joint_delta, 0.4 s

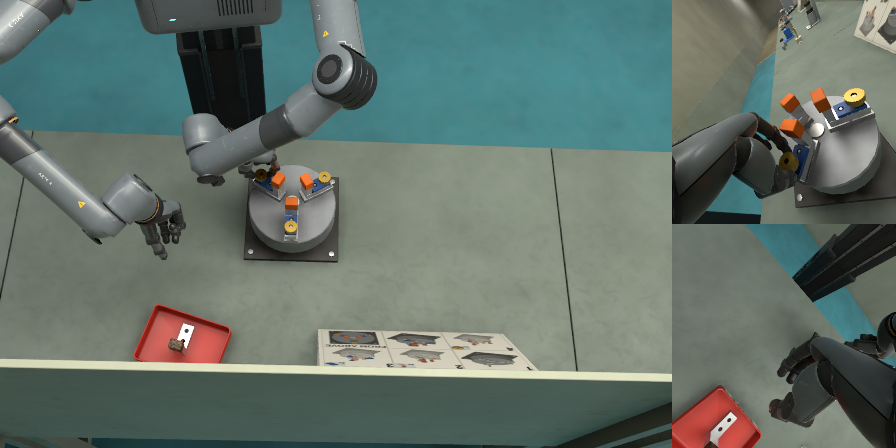R joints 75 65 -93 95 -74 59 48, 509 -150 207, 52 8 -85, -83 27 -48, 33, tips 16 22 123, 26 72 125, 6 72 124, -13 41 66. L joints 90 23 -112 97 -87 88 9, 338 59 150, 0 1 -100, 17 -99 -1, 9, tips 16 -29 123, 25 -66 125, 6 -45 64, -14 -42 57. Torso joints 882. Camera 1108 42 1641, -38 10 -92, 15 99 5

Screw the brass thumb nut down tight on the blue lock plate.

R500498500499500500501499t500500500i500500500r500500500 L467531520462565496589502t500502500i500498500m500501501r500501501
